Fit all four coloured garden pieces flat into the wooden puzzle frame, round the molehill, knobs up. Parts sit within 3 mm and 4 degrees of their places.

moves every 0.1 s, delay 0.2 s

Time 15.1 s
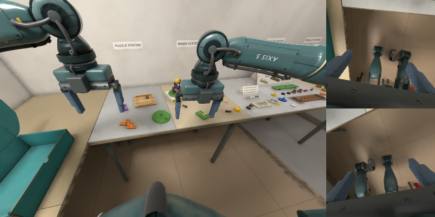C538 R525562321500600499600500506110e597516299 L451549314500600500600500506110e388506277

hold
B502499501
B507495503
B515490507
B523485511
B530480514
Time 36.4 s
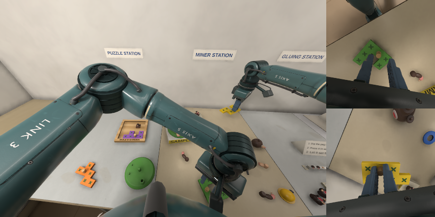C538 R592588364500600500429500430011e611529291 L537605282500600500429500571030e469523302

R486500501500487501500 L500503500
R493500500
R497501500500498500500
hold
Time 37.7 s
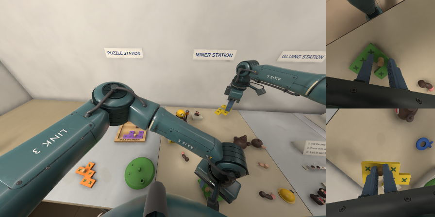C538 R584588365500600500448500415011e608529293 L538615283500600499429500571030e470535303

hold
L500500500500500500470
hold
hold
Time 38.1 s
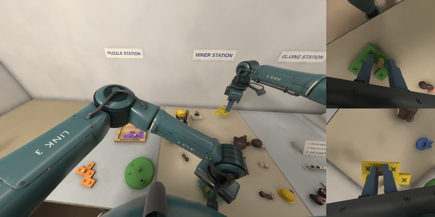C538 R584589365500600500448500415011e608529293 L538616283500600500429500571029e470535303

hold
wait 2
L500498500
L500488500
L499476501
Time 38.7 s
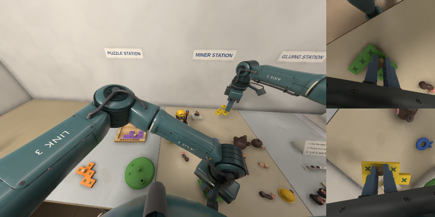C538 R584589365500600500448500415011e608529293 L538616283500600500429500571012e470535303

L497465503500501500500
L493460507500504500500
L487459514500509500500
L481463521500513501500
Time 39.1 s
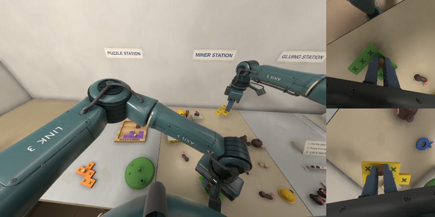C538 R584589365500600500448500415011e608529293 L537607283500600500430500571012e468531303

L476472527500516501500
L473481530500517500500
L470489532500518500500
L470494533500519500500
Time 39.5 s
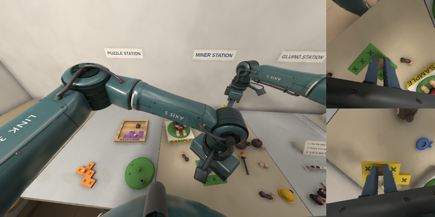C538 R584589365500600500448500415011e608529293 L530592291500600500443500582012e458523305

L470498533500520500500
L470499534500520500500
L470500533500520500500
L470500533501520500500
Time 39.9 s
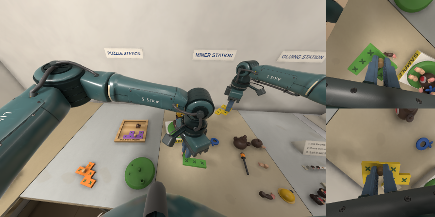C538 R584589365500600500448500415011e608529293 L517589304500600499467501594012e443524307

L470500533501520501500
L470500534500519501500
L470500534500519500500
L470499533500520500500
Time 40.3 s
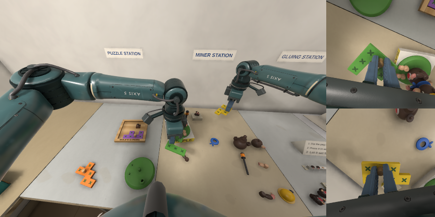C538 R584589365500600500448500415011e608529293 L504589318500600500495500600012e431525307

L470499533501520500500
L470500533501520500500
L470500533500520500500
L470499533500520500500
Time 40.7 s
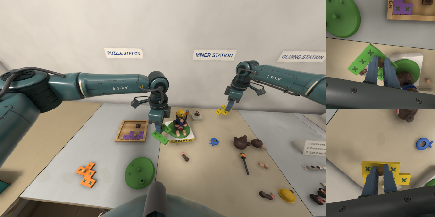C538 R584589365500600500448500415011e608529293 L492589332500600500522500597012e422527305

L470499534500520500500
L471500533501520500500
L473500530501518500500
L476500527501516500500
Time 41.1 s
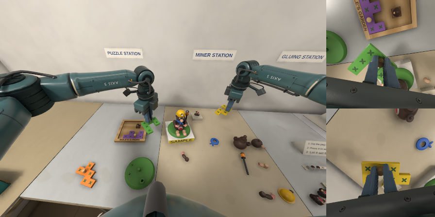C538 R584589365500600500448500415011e608529293 L479589346500600499549500587012e417529304

L482500521500513501500
L487500515500509501500
L493500508501505500500
hold
